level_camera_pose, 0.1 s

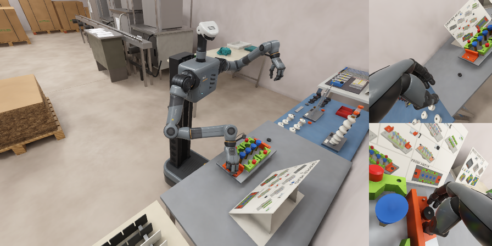R 293 812 639, 1 100 0, 3 0 -100, 44, tips 17 17 124, 26 77 125, 6 77 125, -13 40 66. L 663 488 1198, 0 100 0, -44 0 90, 22, tips 17 -27 124, 25 -66 125, 6 -66 124, -13 -40 67. Base. Camera 898, 1 61 79, 100 -2 0
R573703410501600500503500400044t500500500i500500500m500500500r500500500 L666622549500600500456500590022t500500500i500500500m500500500r500500500 B500500500

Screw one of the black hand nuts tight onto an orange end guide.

R573703409501600500516500401044
